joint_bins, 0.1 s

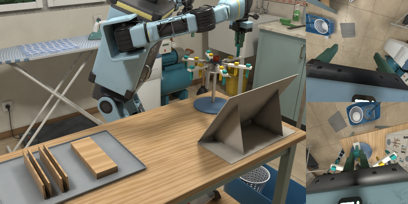R joints 123 -11 -89 54 -78 95 16, 509 112 302, 0 1 -100, 77 -64 0, 17. L joints 112 129 -80 132 -83 99 -126, 162 539 239, 0 0 -100, -77 64 0, 110. Torso joints 459. Base. Camera 556 -1627 770, -25 87 -42, 96 27 0

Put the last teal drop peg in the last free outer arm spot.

126 128 127 129 127 126 129 20 128 128 128 128 128 128 128 255 128 128 128 128
